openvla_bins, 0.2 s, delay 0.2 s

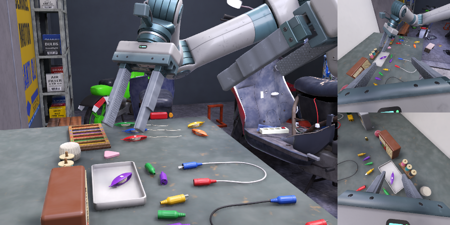R -84 19 669, -28 92 -29, -88 -13 46, 60. L 132 -59 513, -52 37 77, 76 -21 61, 128. Camera 307, 0 -97 -25

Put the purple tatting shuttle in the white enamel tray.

done
